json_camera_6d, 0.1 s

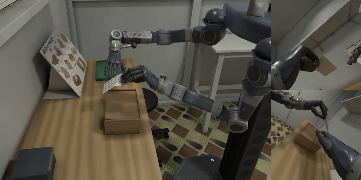R -92 -58 1191, -2 98 20, 4 20 -98, 30, tips 55 104 74, 27 143 96, 4 154 102, -17 145 98, -40 123 85. L -45 -53 974, -98 19 2, 18 85 50, 0, tips 16 -42 123, 22 -51 125, 3 -51 125, -12 -43 120, -27 -49 109. Base. Camera 678, 0 -85 -53
{"right": {"position": [-0.092, -0.058, 1.191], "rotation": [0.999, 0.010, 0.042, 0.039, 0.202, -0.979], "gripper": 0.030, "thumb": [0.055, 0.104, 0.074], "index": [0.027, 0.143, 0.096], "middle": [0.004, 0.154, 0.102], "ring": [-0.017, 0.145, 0.098], "little": [-0.040, 0.123, 0.085]}, "left": {"position": [-0.045, -0.053, 0.974], "rotation": [-0.076, -0.492, 0.867, 0.179, 0.849, 0.497], "gripper": 0.000, "thumb": [0.016, -0.042, 0.123], "index": [0.022, -0.051, 0.125], "middle": [0.003, -0.051, 0.125], "ring": [-0.012, -0.043, 0.120], "little": [-0.027, -0.049, 0.109]}, "base": [0.000, 0.000, 0.000]}

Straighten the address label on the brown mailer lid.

{"right": {"position": [-0.092, -0.058, 1.191], "rotation": [0.999, 0.011, 0.042, 0.039, 0.202, -0.979], "gripper": 0.029, "thumb": [0.055, 0.104, 0.074], "index": [0.027, 0.143, 0.096], "middle": [0.004, 0.154, 0.102], "ring": [-0.017, 0.145, 0.097], "little": [-0.040, 0.122, 0.085]}, "left": {"position": [-0.037, -0.036, 1.004], "rotation": [-0.067, -0.493, 0.868, 0.174, 0.851, 0.496], "gripper": 0.000, "thumb": [0.018, -0.067, 0.111], "index": [0.019, -0.033, 0.116], "middle": [0.005, -0.041, 0.119], "ring": [-0.012, -0.043, 0.120], "little": [-0.027, -0.049, 0.109]}, "base": [0.000, 0.000, 0.000]}
